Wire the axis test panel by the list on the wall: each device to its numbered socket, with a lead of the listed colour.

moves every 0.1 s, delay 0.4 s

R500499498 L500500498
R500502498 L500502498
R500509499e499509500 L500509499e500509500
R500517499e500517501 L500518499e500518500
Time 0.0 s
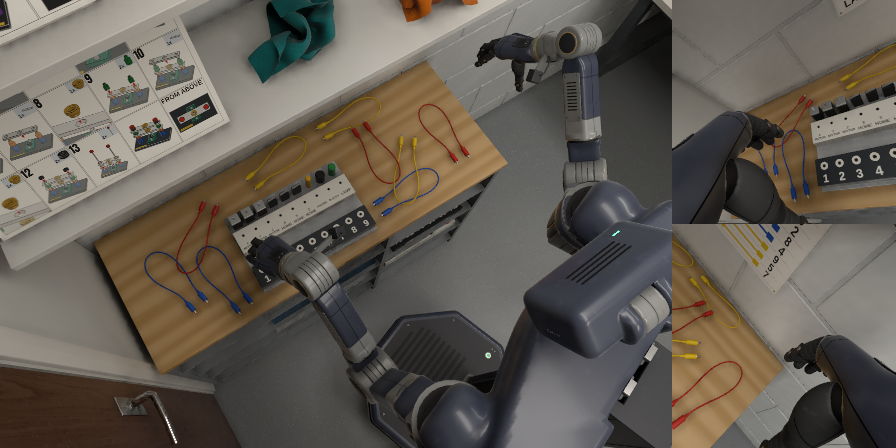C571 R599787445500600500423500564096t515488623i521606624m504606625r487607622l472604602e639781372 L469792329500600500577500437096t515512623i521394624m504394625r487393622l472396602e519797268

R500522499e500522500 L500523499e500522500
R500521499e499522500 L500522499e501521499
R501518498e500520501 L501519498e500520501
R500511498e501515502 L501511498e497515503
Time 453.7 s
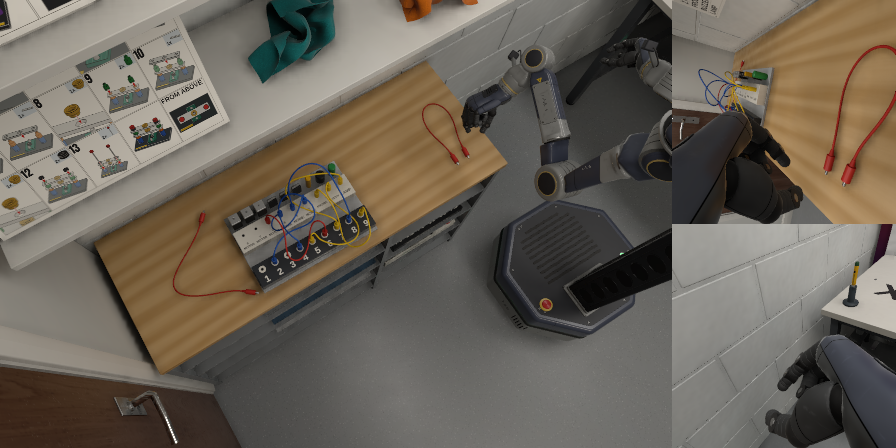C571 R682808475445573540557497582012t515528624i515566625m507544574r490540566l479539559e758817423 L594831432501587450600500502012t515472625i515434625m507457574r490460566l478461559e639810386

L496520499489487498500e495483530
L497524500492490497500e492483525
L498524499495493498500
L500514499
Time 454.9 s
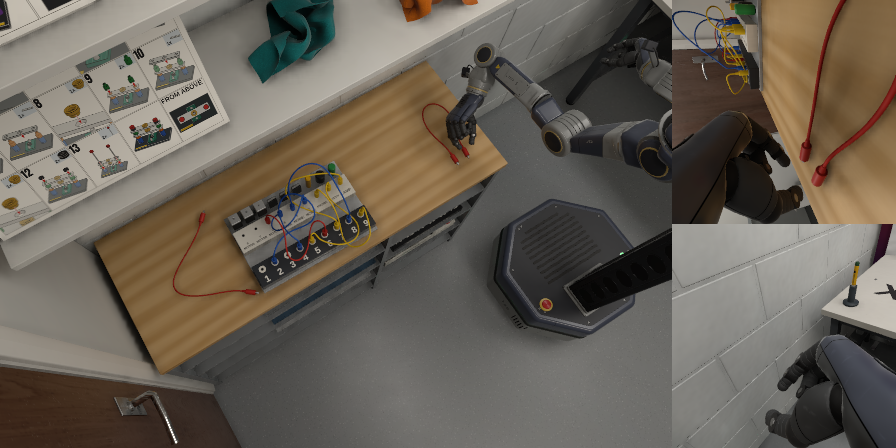C571 R682808475445573540557497582012t515528624i515566625m507544574r490540566l479539559e758817423 L591849431529566431592500539012t515472625i515434625m507457574r490460566l478461559e642800411

L501514500501501500500
L501512499
L501509499
hold
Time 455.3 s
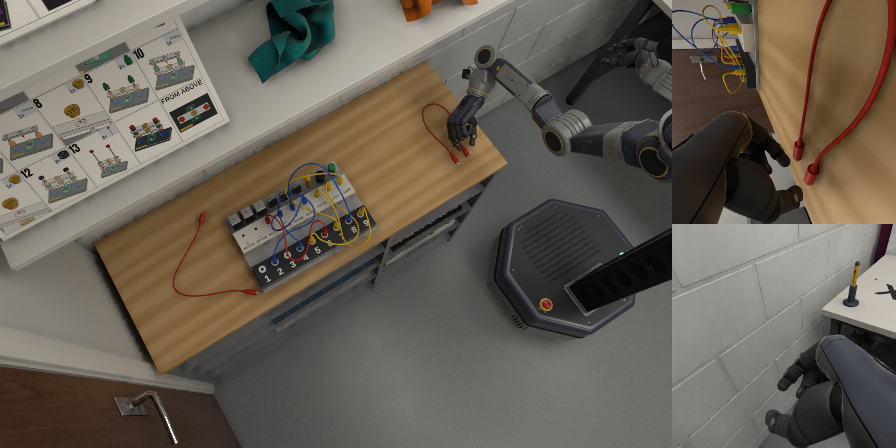C571 R682808475445573540557497582012t515528624i515566625m507544574r490540566l479539559e758817423 L593853431529566431592500539012t515472625i515434625m507457574r490460566l478461559e642800412

hold
Lt501499500
Lt500495500i500504500
L501500499
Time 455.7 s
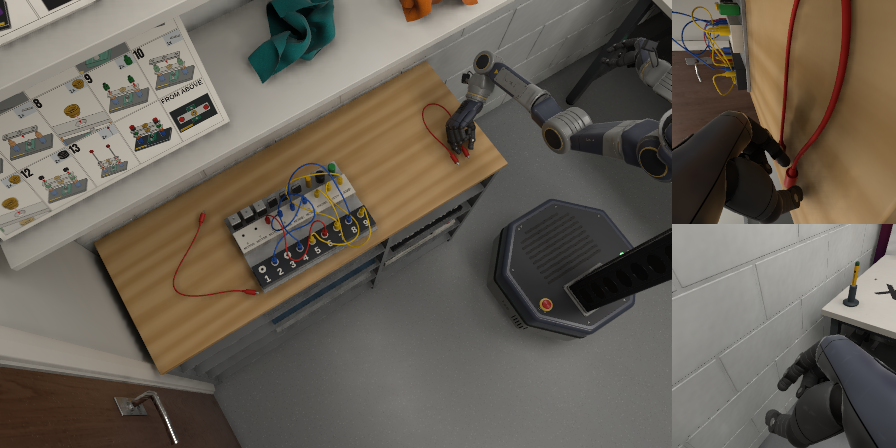C571 R682808475445573540557497582012t515528624i515566625m507544574r490540566l479539559e758817423 L593858431529566431592500538012t515472625i515434625m507457574r490460566l478461559e642799413

Lt501494500i501505500
Lt501494500i501506500
Lt501495500i501506500
Lt501494500i501507500
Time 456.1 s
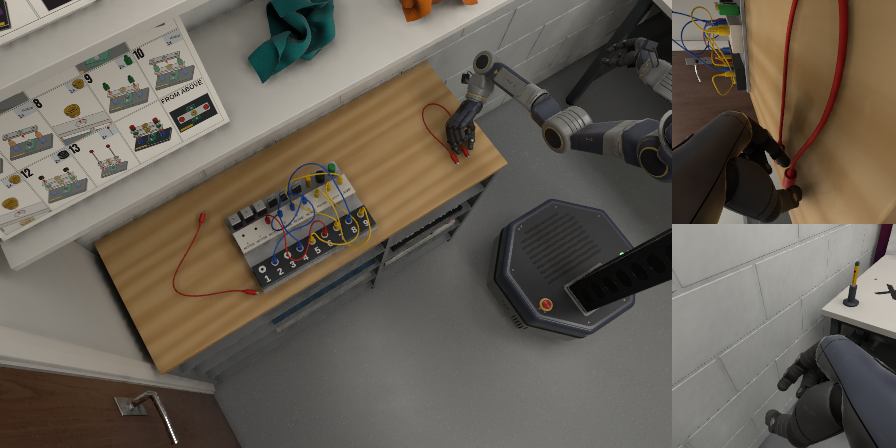C571 R682808475445573540557497582012t515528624i515566625m507544574r490540566l479539559e758817423 L593858431529566431592500538010t514470625i515435625m507457574r490460566l478461559e642799413

Lt500499499
Lt501493498i502510497m500500499
Lt502487495i503516494m500500497r500500497l501500498
Lt502482493i504520492
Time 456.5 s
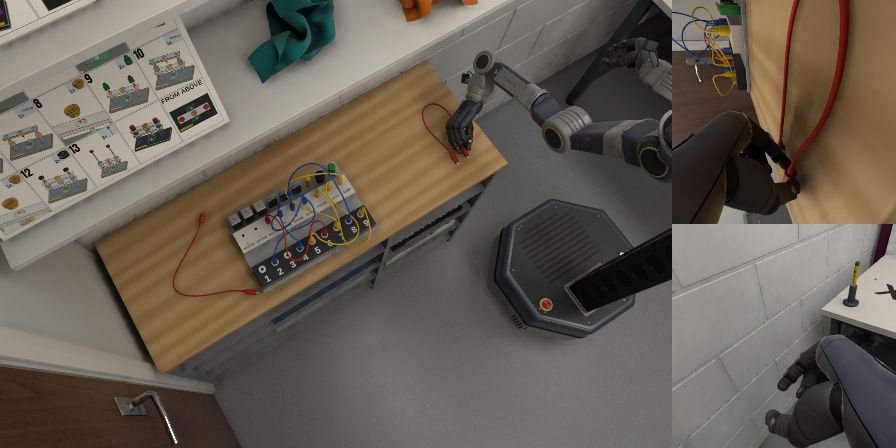C571 R682808475445573540557497582012t515528624i515566625m507544574r490540566l479539559e758817423 L593858431528566431592500538003t515465625i515438626m507457574r490460566l478461559e642799413

Lt502482493i503518493m500500497r500500497l501499497
Li503519493m500500497r500500497l501499497
Lm500500497
Lm500500497r500500497l500500498
